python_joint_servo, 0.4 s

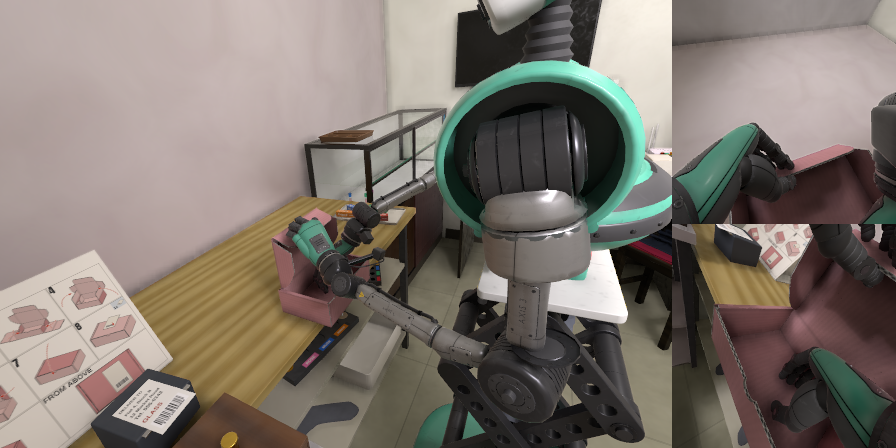R joints 47 38 -77 98 38 -43 33, 448 -26 17, -5 9 -99, 81 58 2, 33, tips 15 26 123, 21 75 125, 4 74 124, -13 75 121, -27 78 110. L joints -9 3 -16 107 -39 18 51, 487 19 205, 79 -53 -30, -35 2 -94, 9, tips 14 -29 125, 21 -49 125, 5 -59 126, -13 -64 126, -28 -59 111. Torso joints 333. Base. Camera 12 623 563, 49 -77 -41, -86 -49 -10
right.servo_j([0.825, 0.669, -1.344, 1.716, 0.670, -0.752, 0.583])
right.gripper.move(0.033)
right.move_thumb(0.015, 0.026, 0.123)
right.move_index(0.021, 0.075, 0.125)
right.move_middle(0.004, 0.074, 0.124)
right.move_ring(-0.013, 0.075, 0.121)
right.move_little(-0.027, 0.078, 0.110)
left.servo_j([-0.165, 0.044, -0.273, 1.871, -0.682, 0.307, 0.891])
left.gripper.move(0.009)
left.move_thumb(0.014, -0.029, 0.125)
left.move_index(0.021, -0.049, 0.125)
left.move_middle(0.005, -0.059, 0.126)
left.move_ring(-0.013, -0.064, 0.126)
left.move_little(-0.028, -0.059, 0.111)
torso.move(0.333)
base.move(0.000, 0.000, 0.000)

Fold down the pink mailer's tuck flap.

right.servo_j([0.814, 0.666, -1.351, 1.698, 0.672, -0.741, 0.581])
right.gripper.move(0.041)
right.move_thumb(0.015, 0.019, 0.124)
right.move_middle(0.004, 0.075, 0.125)
right.move_ring(-0.013, 0.075, 0.122)
left.servo_j([-0.109, 0.209, -0.388, 1.914, -0.624, 0.016, 1.046])
left.gripper.move(0.036)
left.move_thumb(0.015, -0.018, 0.124)
left.move_index(0.021, -0.071, 0.126)
left.move_middle(0.005, -0.073, 0.125)
left.move_ring(-0.012, -0.075, 0.121)
left.move_little(-0.028, -0.075, 0.109)
torso.move(0.332)
